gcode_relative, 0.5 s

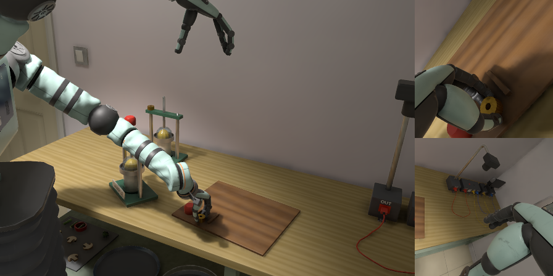R 509 -110 587, 0 0 -100, 100 0 0, 81, tips 13 -10 103, 18 89 104, 3 90 105. L 562 118 22, 0 0 -100, -76 -65 0, 21, tips 13 -22 104, 20 -55 105, 5 -55 105. Base. Camera 368 -883 723, 18 90 -39, 98 -18 4

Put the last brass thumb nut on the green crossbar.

T2 G91 G1 X5.0 Y1.8 Z21.5 A0.0 B0.1 C1.0 S5.7
T2 M100 (thumb) -0.8 -1.5 -0.3
T2 M100 (index) -0.3 3.0 -0.9
T2 M100 (middle) 0.2 1.4 -0.4
